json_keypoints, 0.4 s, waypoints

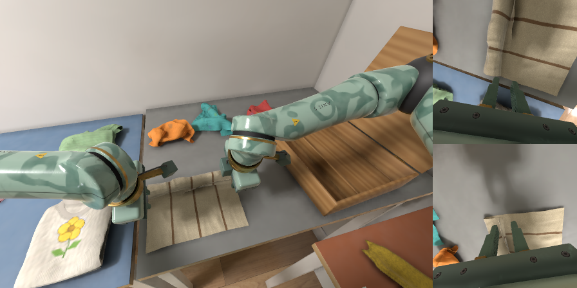R 435 -130 56, 24 1 -97, -97 2 -24, 25. L 432 102 56, 30 0 -95, -95 2 -30, 24. Base. Head -14 46. Camera 197 -20 455, 68 -17 -72, -25 -97 0
{"right": {"points": [406.0, -131.2, 172.4, 456.8, -130.6, 61.4, 413.4, -129.7, 50.6]}, "left": {"points": [395.6, 102.1, 169.9, 411.1, 102.3, 49.0, 452.6, 101.5, 62.1]}, "base": [0.0, 0.0, 0.000], "head": [-0.251, 0.798]}

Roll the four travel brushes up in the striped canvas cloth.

{"right": {"points": [368.9, -129.1, 170.8, 420.4, -128.3, 60.1, 377.0, -127.4, 49.0]}, "left": {"points": [359.8, 102.1, 168.4, 376.5, 102.1, 47.5, 418.0, 101.4, 61.2]}, "base": [0.2, -0.2, 0.000], "head": [-0.248, 0.799]}
